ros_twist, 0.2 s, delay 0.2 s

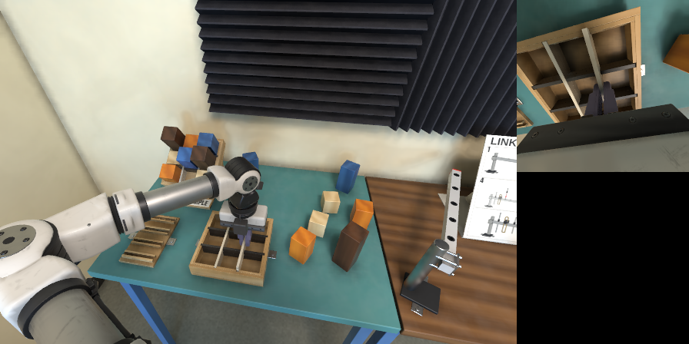R 660 -53 48, -3 0 -100, -35 -94 1, 5. Base. Camera 254 -15 613, 77 -14 -63, -18 -98 0

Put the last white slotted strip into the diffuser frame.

twist: {linear: {x: 0.006, y: 0.022, z: -0.005}, angular: {x: 0.00, y: 0.00, z: 0.00}}
gripper: {position: 0.000}
cmd_vel: {linear: {x: 0.000, y: 0.000}, angular: {z: 0.00}}
